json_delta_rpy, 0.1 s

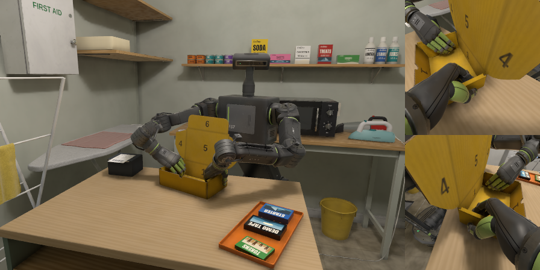R 469 -111 31, -49 -7 -87, -14 99 0, 15, tips 16 42 121, 20 71 124, 4 73 123, -12 78 121, -27 76 109. L 456 122 28, -49 13 -86, 10 99 10, 4, tips 14 -42 122, 20 -61 125, 4 -61 124, -12 -59 121, -28 -59 109. Base. Camera 1331 649 445, -79 -57 -21, -59 81 1

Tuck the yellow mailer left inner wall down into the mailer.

{"right": {"position": {"x": 0.3, "y": -1.2, "z": 0.6}, "grip": 0.00, "index": {"index_x": 0.0, "index_y": -0.9, "index_z": 0.0}, "ring": {"ring_x": -0.1, "ring_y": -1.1, "ring_z": 0.0}}, "left": {"grip": 0.00}}
